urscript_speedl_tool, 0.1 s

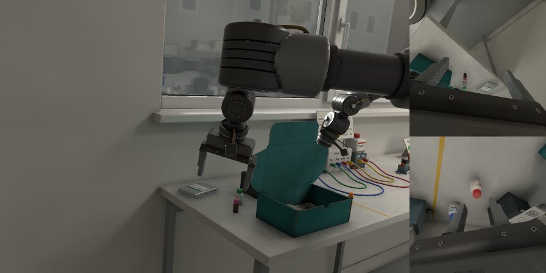R 418 355 1365, -40 91 11, -28 0 -96, 45. L 66 269 891, -8 95 31, -95 -17 27, 110. Base. Camera 1248, 1 18 98, 100 -7 0

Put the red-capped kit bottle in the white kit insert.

speedl(in_tool([0.017, 0.008, 0.082, -0.04, 0.00, 0.02]), a=5) # right
rq_move(169) # right
speedl(in_tool([0.000, 0.000, 0.000, 0.00, 0.00, 0.00]), a=5) # left
rq_move(0) # left
set_base([0.000, 0.000, 0.00])
